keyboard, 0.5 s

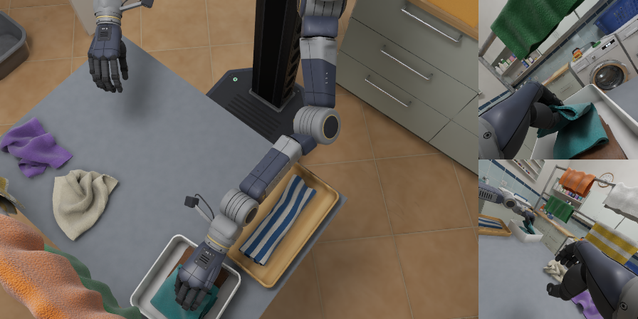R -304 907 582, 8 86 -50, -9 -50 -86, 50, tips 15 14 124, 21 79 126, 4 80 126, -12 80 121, -27 82 110. L -128 996 75, -31 83 -47, 46 56 69, 0, tips 13 -44 123, 23 -55 127, 4 -63 126, -12 -72 121, -27 -77 109. Base. Camera 1099, 0 93 37, 100 0 0

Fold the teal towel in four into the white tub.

R> x1 L> d9 f20 w12 k1 q1 j1 x1
